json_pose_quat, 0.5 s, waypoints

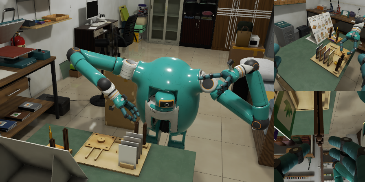R 315 -104 180, -2 73 -69, -100 -4 -1, 31, tips 0 -24 146, 12 23 147, -12 24 147. L 279 247 414, 59 -75 -29, -78 -62 2, 126, tips 0 75 145, 12 -74 147, -12 -74 147. Base. Camera 1492 263 873, -88 -27 -40, -31 95 4
{"right": {"position": [0.315, -0.104, 0.180], "rotation": [0.278, -0.663, 0.635, 0.282], "gripper": 0.031, "thumb": [0.000, -0.024, 0.146], "index": [0.012, 0.023, 0.147], "middle": [-0.012, 0.024, 0.147]}, "left": {"position": [0.279, 0.247, 0.414], "rotation": [0.269, 0.726, -0.343, 0.532], "gripper": 0.126, "thumb": [0.000, 0.075, 0.145], "index": [0.012, -0.074, 0.147], "middle": [-0.012, -0.074, 0.147]}, "base": [0.000, 0.000, 0.000]}

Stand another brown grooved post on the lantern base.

{"right": {"position": [0.317, -0.107, 0.147], "rotation": [0.277, -0.667, 0.632, 0.280], "gripper": 0.021, "thumb": [0.000, -0.021, 0.145], "index": [0.012, 0.018, 0.147], "middle": [-0.012, 0.019, 0.147]}, "left": {"position": [0.279, 0.247, 0.413]}}
